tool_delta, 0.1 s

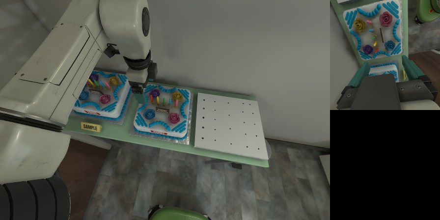R -70 353 258, 0 100 0, -18 0 -98, 94. Base. Head 10 64. Camera 579, 0 90 44, 100 0 0

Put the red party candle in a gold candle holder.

R500503497500500500500 B500500500
